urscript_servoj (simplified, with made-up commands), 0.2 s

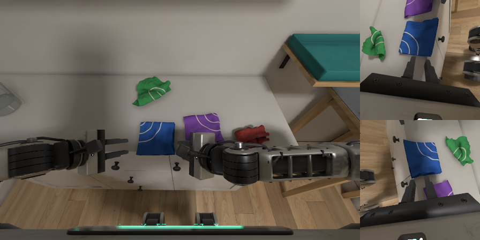R joints 44 41 -92 136 8 -63 4, 310 -6 858, 48 52 -70, 83 -2 56, 25. L joints 46 82 -92 137 22 -23 -12, 318 179 856, 47 -54 -70, -84 -4 -54, 25. Torso joints 423. Base. Head 0 54. Camera 113 0 1286, 58 0 -81, 0 -100 0
right: servoj([0.7722, 0.7194, -1.5976, 2.3667, 0.1317, -1.0913, 0.0641])
right: rq_move(198)
left: servoj([0.8002, 1.4336, -1.5997, 2.3879, 0.3867, -0.4060, -0.2141])
left: rq_move(198)
set_torso([0.423])
set_base([0.000, 0.000, 0.0000])
set_head([0.0002, 0.9484])

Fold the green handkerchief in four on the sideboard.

right: servoj([0.8041, 0.7225, -1.5734, 2.3688, 0.2157, -1.0775, 0.0615])
left: servoj([0.8815, 1.4421, -1.6000, 2.3702, 0.6534, -0.4300, -0.2835])
